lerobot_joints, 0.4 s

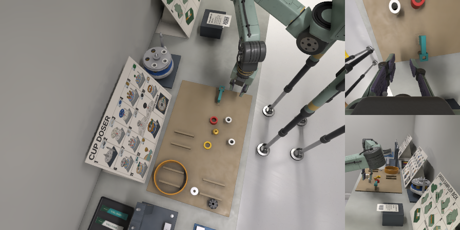R joints 25 107 -76 132 112 -89 28, 467 237 98, 0 0 -100, 99 -17 0, 36. Torso joints 604. Base. Camera 537 753 961, 17 -35 -92, -95 -29 -7
{"j1.pos": 25.2, "j2.pos": 107.4, "j3.pos": -75.7, "j4.pos": 131.7, "j5.pos": 112.3, "j6.pos": -88.9, "j7.pos": 28.2, "grip.pos": 30, "t1.pos": 604.1, "forward.pos": 0.0, "left.pos": 0.0, "turn_left.pos": 0.0}

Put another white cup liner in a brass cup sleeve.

{"j1.pos": 25.0, "j2.pos": 107.4, "j3.pos": -75.8, "j4.pos": 131.4, "j5.pos": 112.3, "j6.pos": -88.9, "j7.pos": 28.2, "grip.pos": 30, "t1.pos": 604.1, "forward.pos": 0.0, "left.pos": 8.9, "turn_left.pos": 0.0}
